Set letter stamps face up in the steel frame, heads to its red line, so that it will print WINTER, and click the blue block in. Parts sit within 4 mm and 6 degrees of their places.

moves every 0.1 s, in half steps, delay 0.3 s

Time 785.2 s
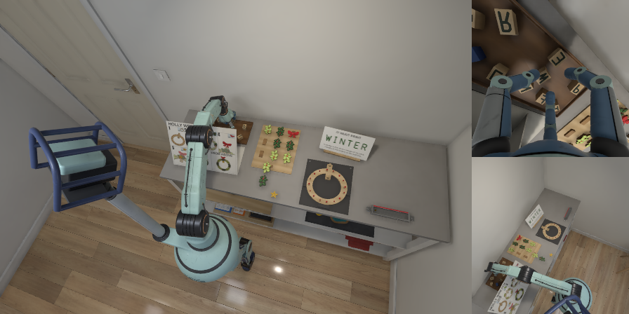C560 R432840494510599514599492488046t500472647i529517647m473515647e417739407

Ri510506499
Ri506503499
hold
Rm500500499
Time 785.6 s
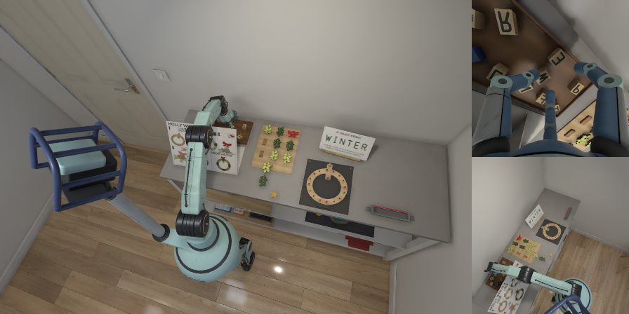C560 R432840494510599514599492488056t500472647i545526648m477513647e417739407

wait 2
R500518506
R498534507
R499534504
R500524503
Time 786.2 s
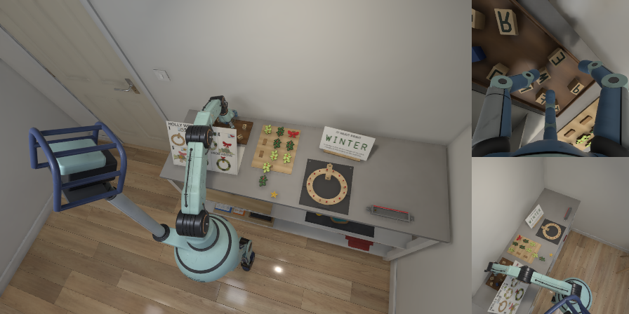C560 R432840494510599514599492488059t500472647i550528647m477513646e417739407

R500516500
R500510500
R500504500
hold
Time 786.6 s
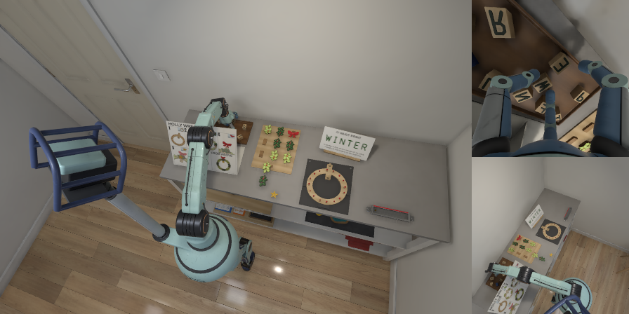C560 R432847495510599514599492488059t500472647i550528647m477513646e417744409

hold
hold
Rt500511500m508495501
hold
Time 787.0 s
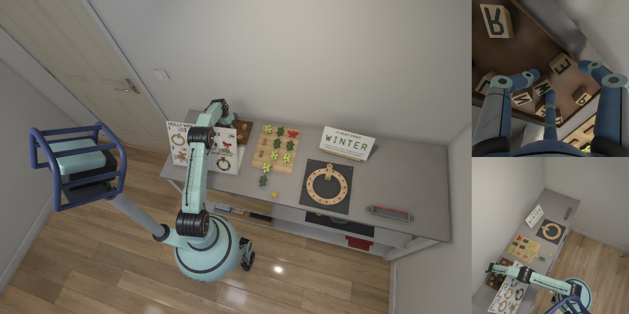C560 R432848495510599514599492488059t500472647i550528647m477513646e417745409

Rm507496500
Rt500504499
Rt500506498m506496497
Rt500507497m507494496
Rt500508497m509491495
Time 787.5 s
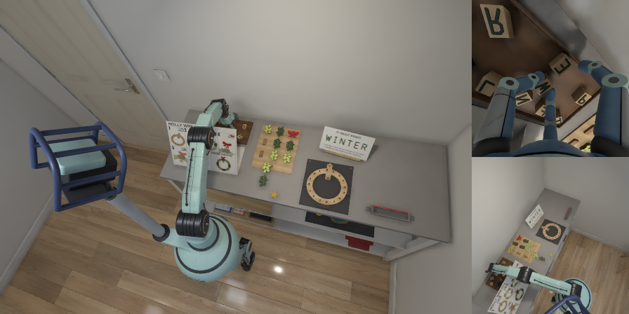C560 R432848495510599514599492488049t500480647i550528647m483511648e417745409

Rt500509497m509489494
Rt500509497m510486493
Rt500509497m510484492
hold
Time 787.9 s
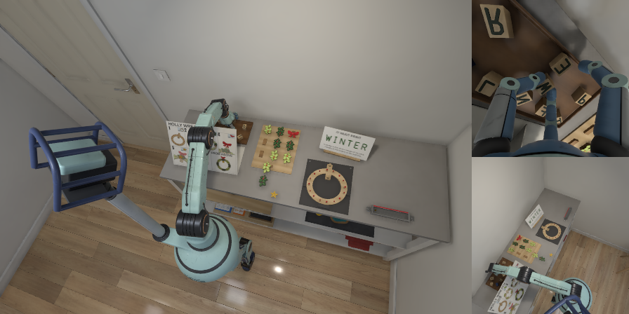C560 R432848495510599514599492488048t500482647i550528647m484512647e417745409

hold
R500478500
R497458500500496500500
R477450502499480499500
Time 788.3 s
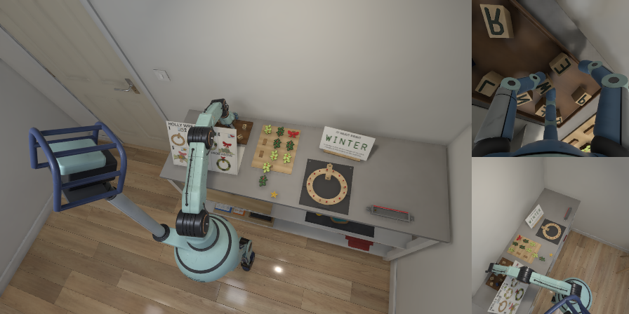C560 R432848495510599514599492488047t500482647i550528647m484510647e417745409

R456454509499464499500
R449478524500460500500
R454504533500464500500
R468520525500476500500
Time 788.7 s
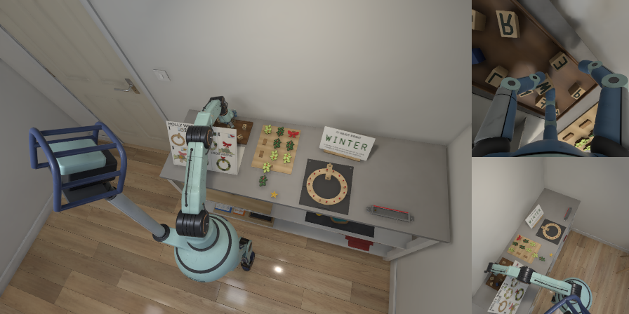C560 R430841495510598514599491494048t500482647i550528647m484510647e417740408

R483524511500488500500
R494526503
R499530501
R501526501
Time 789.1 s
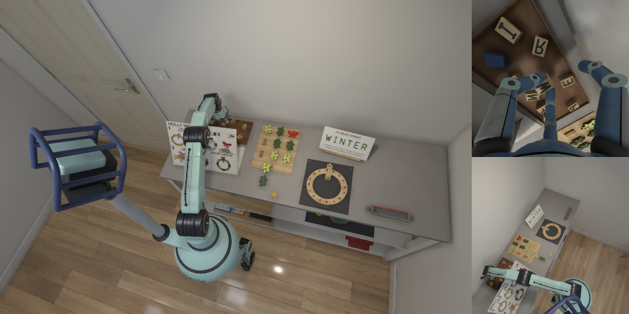C560 R421840500506599516598491520048t500482647i550528647m484510647e413744409

R501522501
R500514500
R500508500
R500504500
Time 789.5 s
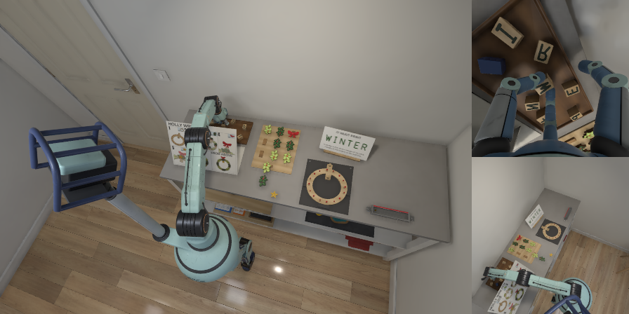C560 R420846501506599516597491521048t500482647i550528647m484510647e412748411

hold
hold
hold
Rt500484499m490506500
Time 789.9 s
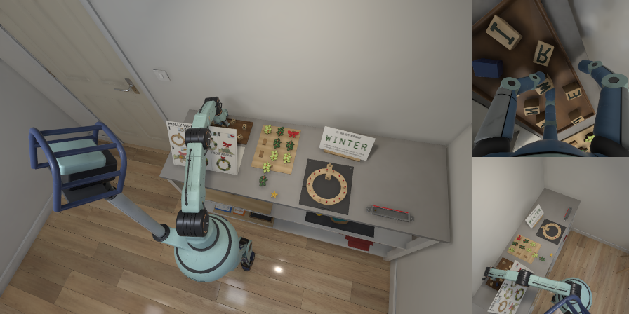C560 R420848501506598516597491521048t500482647i550528647m484510647e413749411

Rt500488497m490506499
Rt500489496m491506499
Rt500494499m494504500
Rt500499502m499501501
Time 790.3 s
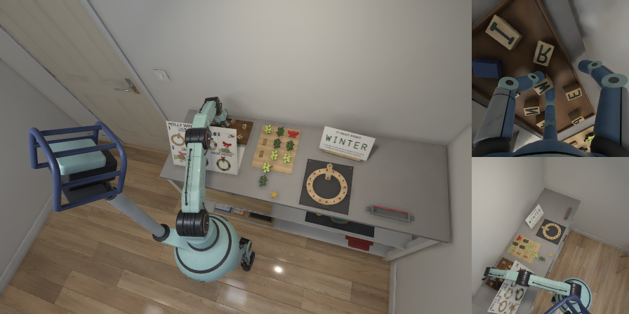C560 R420848501506598516597491521053t500476647i550528647m481510646e413749411

Rt500502503m501499501
Rt500504501
Rt500503500
hold
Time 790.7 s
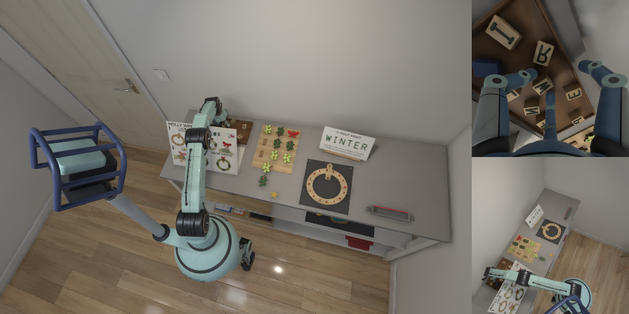C560 R420848501506598516597491521064t500468646i550528647m474515646e413749411

hold
R500478500
R500456497500496500500
R495452486500472503500
R488460476499446504500
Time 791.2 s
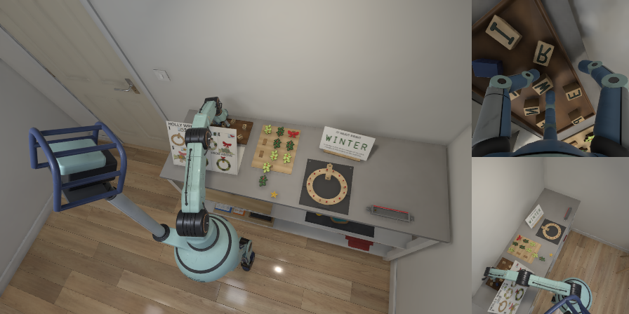C560 R420848501506599516597491521061t500471646i550528647m475514647e413749411

R488472479500432506500
R490482484503426506500
R497490494504426504500
R501492501506426506500
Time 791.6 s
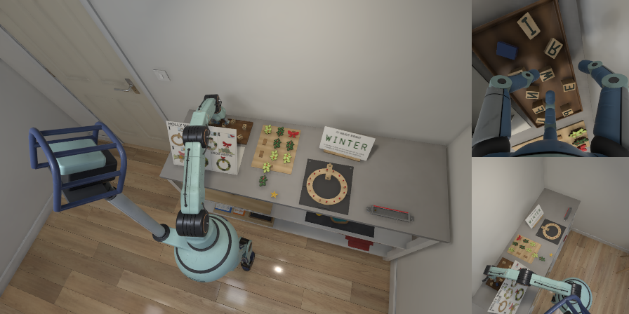C560 R418838498499599517588493547061t500471646i550528647m475514647e413740408

R501496507510422507500
R503498509514424506500
R503502509517424506500
R501504507517428506500
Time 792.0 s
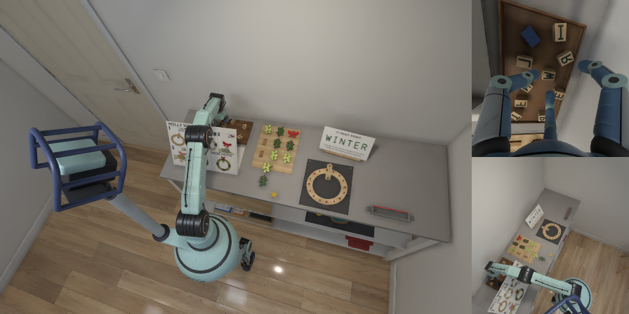C560 R417836497485597516549493587061t500471646i550528647m476514647e417738407

R500508506517438506500
R499510501515450505500
R497516497511466503500
R497518497507482502500
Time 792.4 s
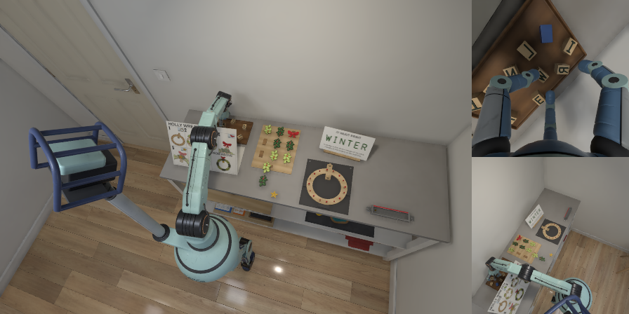C560 R417836498471594516497483598061t500471646i550528647m475514647e421743408

R499512499
R500504500500498500500
hold
hold
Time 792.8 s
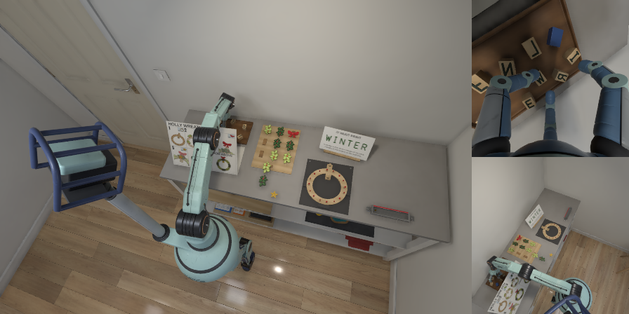C560 R416839498465593516477475594061t500471646i550528647m475514647e423747409

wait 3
R501518499
R501534499
R501534499500498500500
R500524500
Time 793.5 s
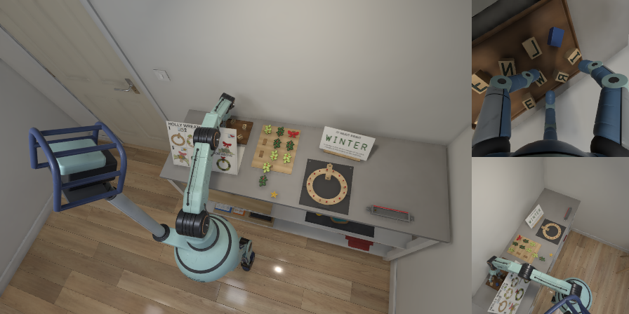C560 R416839498465593515476475594061t500471646i550528647m475514647e423747409

R500516500
R500508500
R500504500
hold
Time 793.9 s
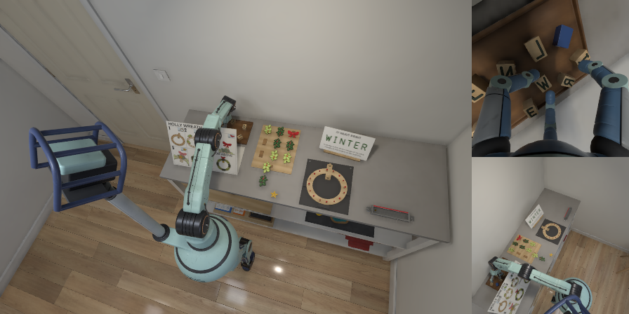C560 R416846498465593515475476594061t500471646i550528647m475514647e424751410

hold
hold
Rt500506500m505497500
hold
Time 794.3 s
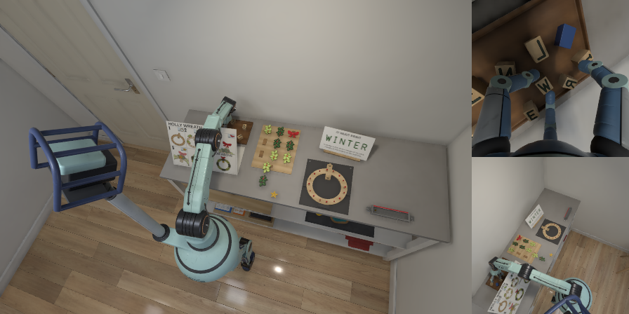C560 R416847498465593515475475594061t500471646i550528647m475514647e424752410

hold
Rt500503500m504498499
Rt500505499m505496498
Rt500506499m506494497
Rt500507499m507492497
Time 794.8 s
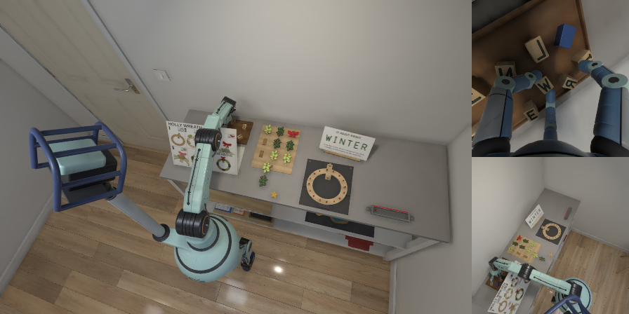C560 R416847498465593515475475594056t500476647i550528647m478513647e424752410

Rt500507498m508491496
Rm508489496
hold
hold
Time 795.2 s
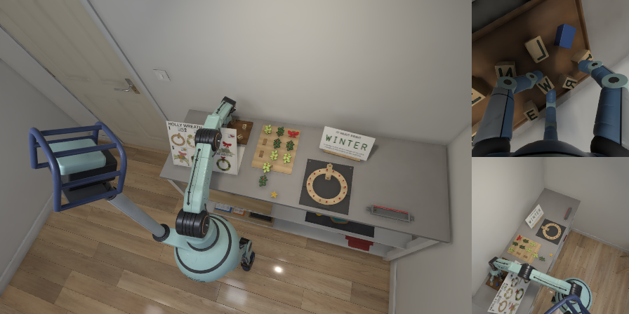C560 R416847498465593515475475594054t500477648i550528647m480513647e424752410

R501474499
R509450495499506501500
R544448480490524498500
R584460464483542497500
R606470451479554495500
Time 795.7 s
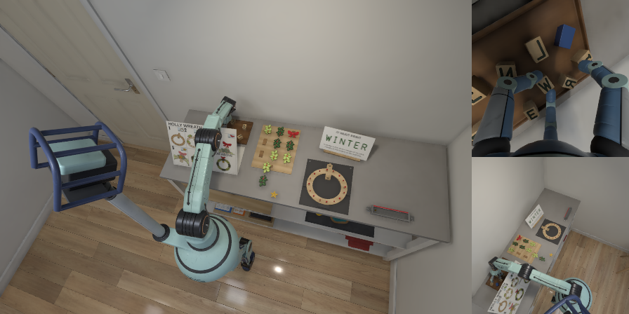C560 R417845498465593515475475594054t500477648i550528647m480513647e424750410

R609478446479558495500
R610482441480560494500
R606486437482560493500
R603488434482560493500
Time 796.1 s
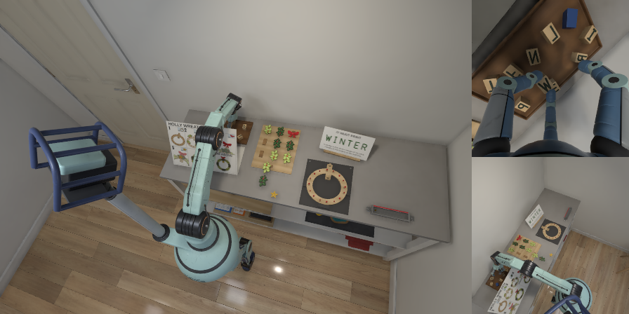C560 R432836491471595514502486599054t500477648i550528647m480513647e429740405

R602488430485562493500
R599488427486562491500
R598490423486562491500
R594492421489560491500
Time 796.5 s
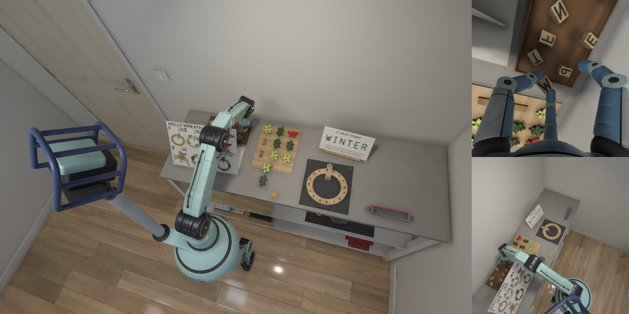C560 R456833477482598512546498589054t500477648i550528647m480513647e438731397

R595492417492562491500
R594492416493560490500
R591494413495560489500
R588496413496558490500
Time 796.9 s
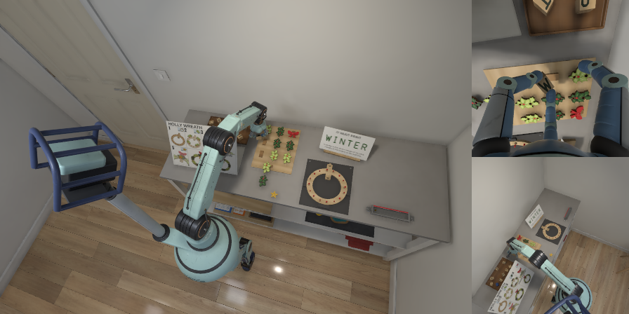C560 R478830460493599509582501558054t500477648i550528647m480513647e445723389

R590496408499558490500
R587496408500558489500
R583496407500556489500
R583496404502554487500
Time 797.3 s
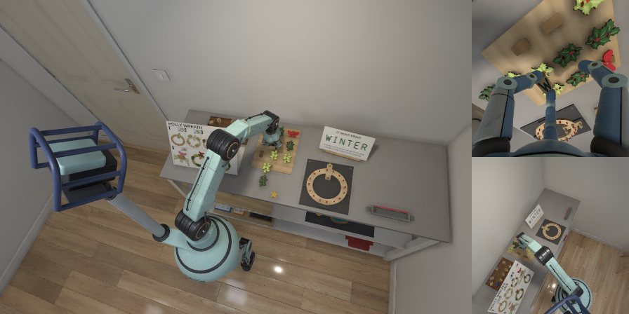C560 R499829441503600506599496516054t500477648i550528647m480513647e451718380

R584498403503554489500
R585498401506552489500
R584498403506550489500
R583498401506550489500
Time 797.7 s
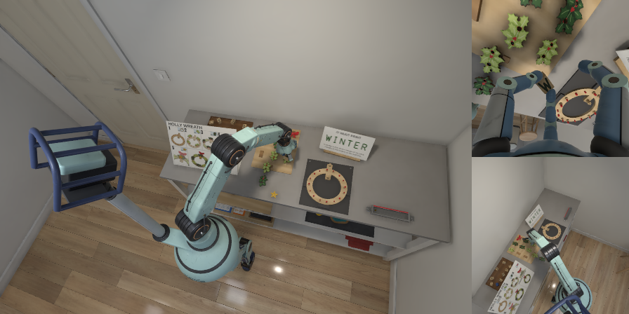C560 R518828421513599504596488473054t500477648i550528647m480513647e456714371

R583502398506548489500
R583502401507546487500
R586502398509546486500
R583504398510542487500
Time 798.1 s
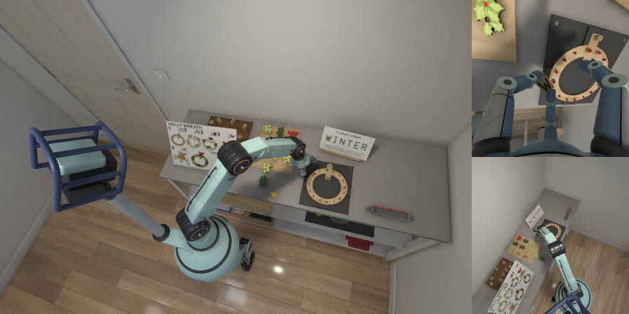C560 R537828399522598502577484438054t500477648i550528647m480513647e463713362

R584506397509540489500
R584506400509538489500
R581508403510536490500
R572512414509528492500
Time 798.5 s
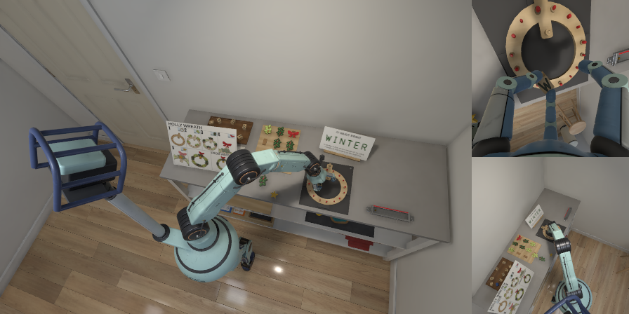C560 R555828377530595499550484415054t500477648i550528647m480513647e471715352

R561514428506520492500
R542516451503512494500
R523516472501506496500
R510510487
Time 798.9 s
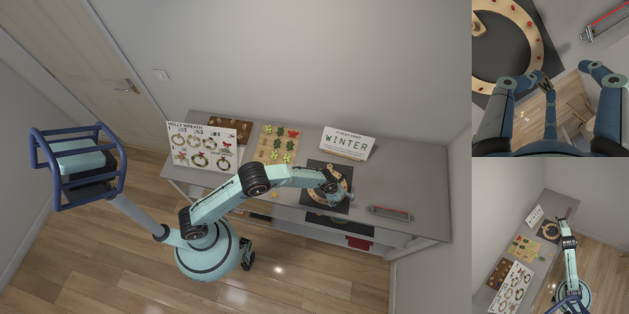C560 R573830356536593497525488404054t500477648i550528647m480513647e480721343

hold
hold
hold
hold
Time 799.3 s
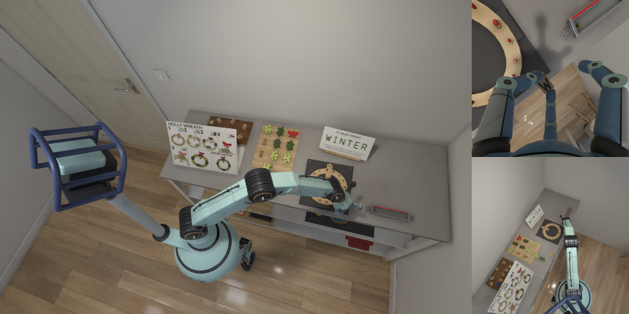C560 R579833348538592497518489402054t500477648i550528647m480513647e483726339

B500498500
B500493500
B500488500
B500484500
B500480501
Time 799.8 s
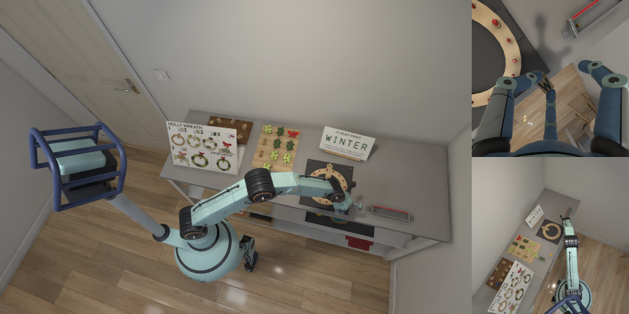C560 R579833348539592497518489402054t500477648i550528647m480513647e484725339

B500476501
B500473501
B500470500
B500467501
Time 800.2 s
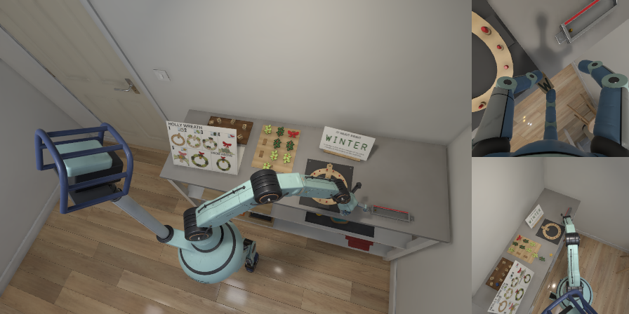C560 R586833346539592497519489402054t500477648i550528647m480513647e490725337

B500465501
B500464501
B500463500
B500463501
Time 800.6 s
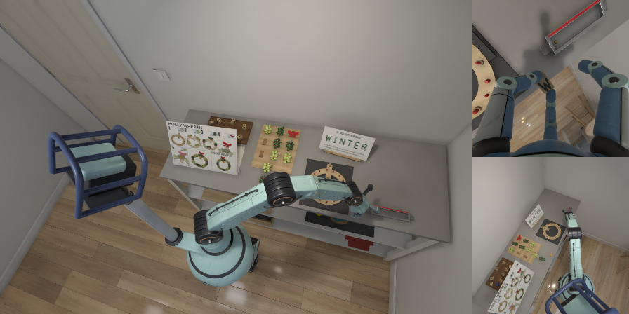C560 R598833343539592497519489402054t500477648i550528647m480513647e502725334

B500463501
B500464501
B500466501
B500468501
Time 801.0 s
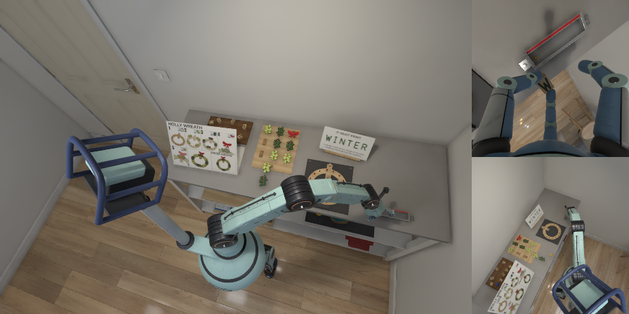C560 R614833339538592497519489402054t500477648i550528647m480513647e518725329

R499498501 B500470500
B500473500
B500477501
B500481501
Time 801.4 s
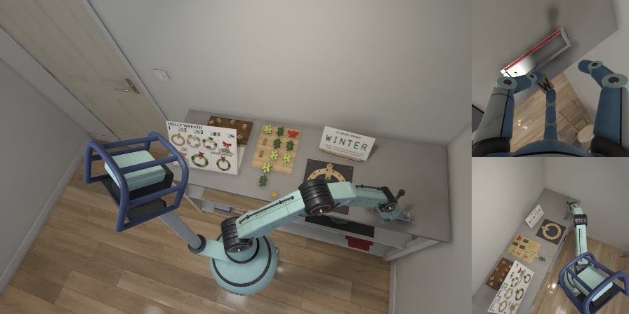C560 R628833335538592497519489403054t500477648i550528647m480513647e532725325

B500485500
B500489500
B500494500
hold
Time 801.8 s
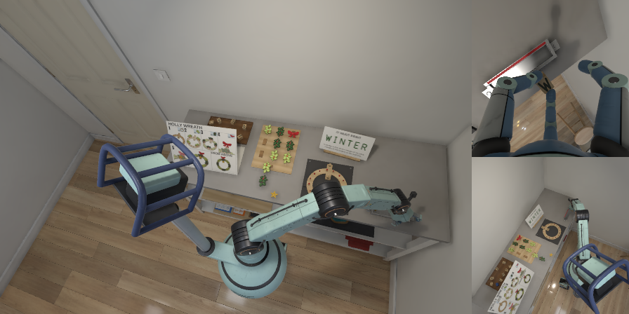C560 R638834332538592497519489403054t500477648i550528647m480513647e542726322

hold
hold
R500500500
hold
